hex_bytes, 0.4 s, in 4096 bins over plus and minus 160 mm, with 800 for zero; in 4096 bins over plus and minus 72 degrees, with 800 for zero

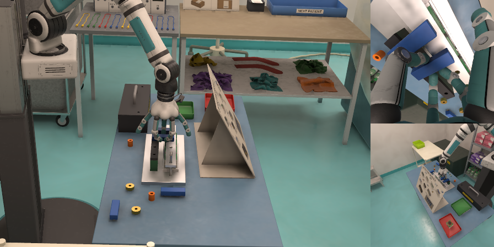R -43 898 1666, -3 100 0, 1 0 -100, 27, tips 0 -22 145, 92 -30 144, 11 18 145, -11 19 145, -92 -30 145. Base. Camera 1802, 2 45 89, 100 -4 0

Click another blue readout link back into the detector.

80E8BC5DF800800800D348007F180683E7E87DA8008008007F180B8097C27EC7DD800800800
